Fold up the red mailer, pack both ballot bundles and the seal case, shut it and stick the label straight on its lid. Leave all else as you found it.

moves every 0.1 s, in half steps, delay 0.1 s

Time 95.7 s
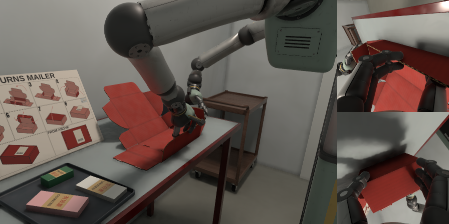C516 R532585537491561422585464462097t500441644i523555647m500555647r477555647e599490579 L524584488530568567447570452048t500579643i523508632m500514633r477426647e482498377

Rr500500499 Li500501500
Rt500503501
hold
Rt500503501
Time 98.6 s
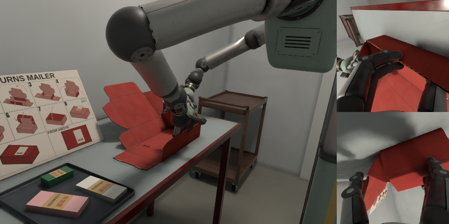C516 R513582535462561430576477439127t500426646i523574647m500577647r477574647e607494580 L523583489525567570454572447048t500580643i523507633m500514633r477426647e483500375

R457508521497492497500m500499500
R464508507495484498500
R473506494494476501500
R484502483496472502500m500495501 L510522498506498489500
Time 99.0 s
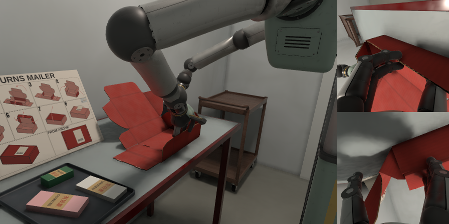C516 R504583538471558424581472448127t500425645i523574647m500579645r477574647e591495575 L523583489525567570454572447048t500580643i523507633m500514633r477426647e483500375

R493500479499472503500m500493502
R498500486500482504500m500492502
R499502494m500493502
Rm500493502
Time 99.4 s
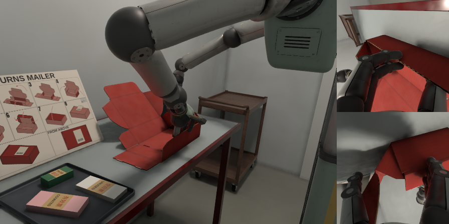C516 R503583535483556419589473463127t500425645i523574647m500575646r477574647e578494569 L522583489525567570455572447048t500580643i523507633m500514633r477426647e483500375

hold
R503504497
R511504491505500502500
R523504483509500505500
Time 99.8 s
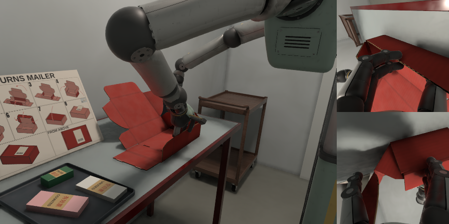C516 R504583535483557419589474463127t500425645i523574647m500574646r477574647e578494569 L523583489525567570455572447048t500580643i523507633m500514633r477426647e483500375

R534502477513500510500m500496502
R542502471514500513500
R546500465516502513500m500499501e572484536
R549500462517504510500m500500501
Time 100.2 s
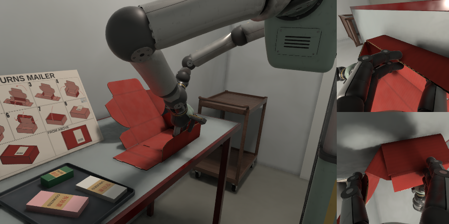C516 R510582531479562425590483461127t500424645i523574647m500570647r477574647e588491575 L523583489525567570455572447048t500580643i523507633m500514633r477426647e483500375

R552500458517506508500m500501501
R548504460515508504500m500500501
R531508471517506499500
R515512480519502494500m500499501 Li500506494
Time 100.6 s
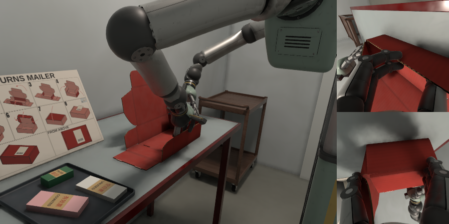C516 R519580526475570433590490457127t500423644i523574647m500573647r477574647e601487581 L523583489525567570454572447048t500580642i523507633m500514633r477426647e483500375

R508516483522502491500t500502501m500501500 Li500509492
R511518484523502488500 Li500509492
R513520486525502487500 Li500509492
R510520487526502489500m500499500
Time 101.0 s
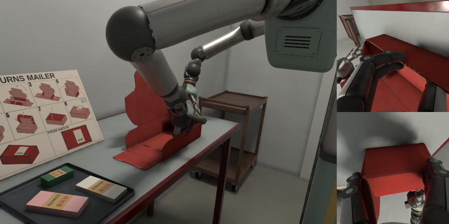C516 R521581525483581444589488456127t500423644i523574647m500575647r477574647e598484580 L523583489525567570455572447048t500580642i523513628m500514633r477426647e483499375

R510520489522504491500t500503502 Li500504498
R510520489519504494500
R509518490514502498500t500504502
Rt500505502m500495502
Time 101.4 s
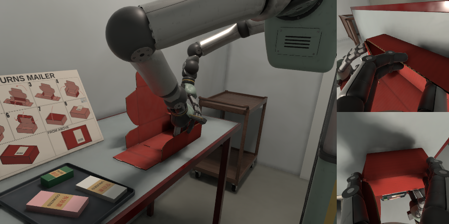C516 R521581525489588455588487454127t500422644i523574647m500577645r477574647e592481579 L523583489525567570455572447048t500580642i523516626m500514633r477426647e483500375

Rm500494503
R509516490503502503500t500506502m500493503
Li500493505m500490505
Rm500492504 Li500491507m500489507
Rt500506503m500491504 Li500490508m500489507
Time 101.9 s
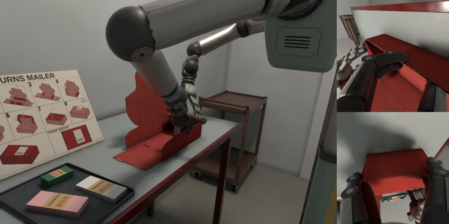C516 R521581525489589455588487454127t500423644i523574647m500577645r477574647e591481579 L523583489525567570455572447052t500580643i523514627m500510636r477426647e483499375

Li500490507m500488506
Rm500490504 Li500490508m500488506
Rt500507503 Li500490507m500487505
Rm500489504 Li500492506m500487505
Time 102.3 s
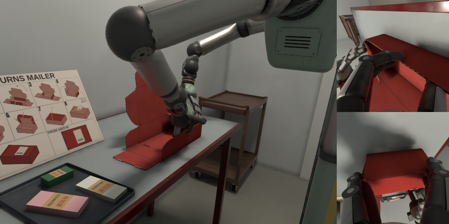C516 R521581525489589455588487454127t500423644i523574647m500577645r477574647e591481579 L523583489525567570455572447066t500579643i523509630m500495644r477426647e483499375

Rt500508503m500488504 Li500495505m500487504
Li500498503m500487504
Rt500508503m500487505 Li500500502m500486503
Rt500508503 L509522501
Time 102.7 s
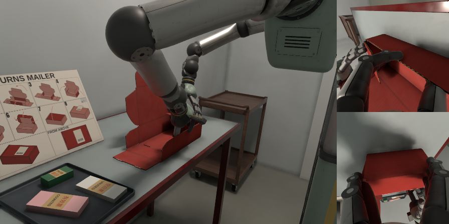C516 R521581525489589455588487454127t500423644i523574647m500577645r477574647e591481579 L523583489525567570455572447082t500579643i523509631m500479649r477426647e483499375

Rm500486505
Rt500509503m500485505r500499500
L509524501
Rm500484506 L512526503501500491500
R507516491502502506500 L513528505493502494500
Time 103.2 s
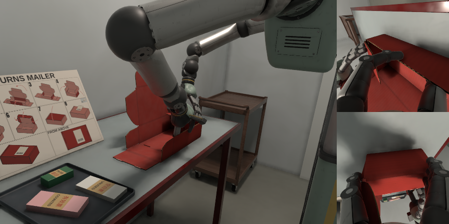C516 R521581525490589455588487454127t500424644i523574647m500577645r477574646e591481579 L523583489525567570454572447090t500580643i523510631m500472651r477426647e483499375

R509514492490504513500t500509504m500483506 L515530509489502496500
R511512491478504520500m500482506 L516530511486502497500
R513508490473504523500m500482506 L517532510485502500500e493504551
R509506492472504525500m500482506 L516532511485502500500i500501498m500486501
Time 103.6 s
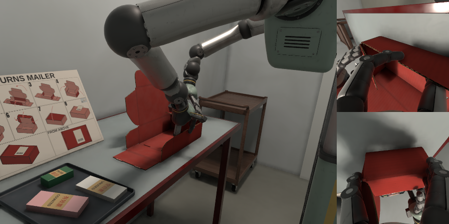C516 R522581525485583447588487455127t500424644i523574647m500576646r477574646e597483580 L524585491524576561450563441090t500579643i523510631m500472651r477426647e481498383

R507502491472504525500 L514532507487502499500i500501497
R507500491473504523500t500510504r500501500 L511530504489500500500i500501497m500486501
R504500489483504516500 Lm500486500r500505502
Li500498501m500485500r500512505
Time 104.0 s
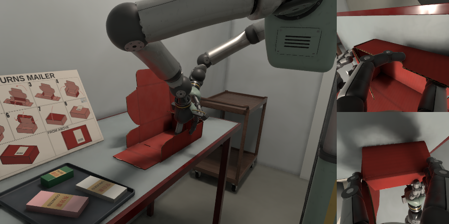C516 R523581525473567431589490456127t500424645i523574647m500573647r477574646e607488581 L525587493521584549446552434099t500580642i523512628m500464652r477420644e479496395

L507522497502498495500i500497503m500485499r500514506
Rm500486504r500499500
hold
Rt500507502m500487503
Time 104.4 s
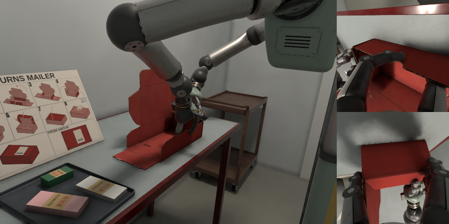C516 R524581525471564429589491456127t500426646i523574647m500572648r477574646e608489581 L525587493520584550446552434106t500580642i523511628m500457653r477418643e479496395

Rm500488503
Rt500506502
Rm500489503 Li500500501m500494497
Rt500505502 Li500500502m500506499
Li500500503
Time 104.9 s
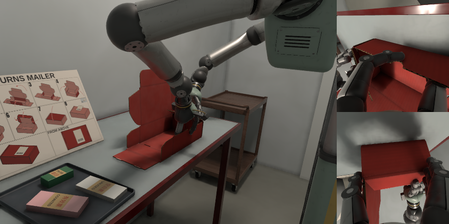C516 R524581525471564429589491456127t500426646i523574647m500572647r477574646e608489581 L525587493520584550446552434107t500581642i523511629m500456652r477418643e479496395

Rt500505502m500490504
Rt500505502 Li500499503m500499500
Rm500491503 Li500498501m500499499
Rt500504502m500491503 Li500497500m500500499
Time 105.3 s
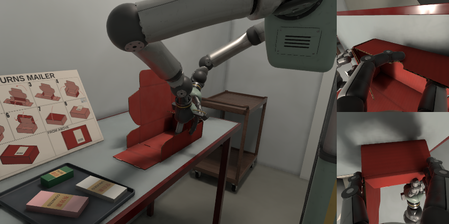C516 R523581525471564429589491456127t500426645i523574647m500572647r477574646e608489581 L525587493520584550446552434098t500581642i523512631m500466652r477420644e479496395

hold
Rm500492503
hold
Rm500493502
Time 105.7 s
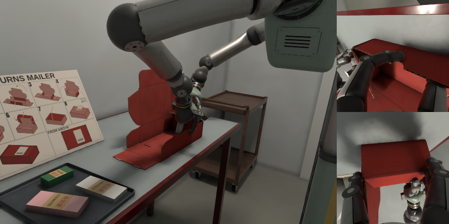C516 R523581525471564429589492456127t500425645i523574647m500572647r477574646e608489582 L525588493520585549446552434094t500581642i523510630m500469650r477421644e479496396

hold
Rm500493502
Rt500504501m500494502 Li500502499m500504498
Li500503498m500514497
Li500503498
Rm500495502 Li500503498m500508499
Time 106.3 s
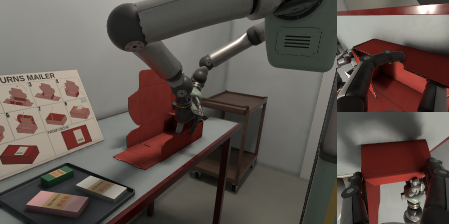C516 R523581525470564429589492455127t500425645i523574647m500572647r477574646e609489582 L525588493520585549446551433084t500581642i523511630m500480648r477425646e479496396

Lm500505499r500508503
Rt500503501 Li500501499m500505498
Rm500495502 Li500499500m500506497
hold
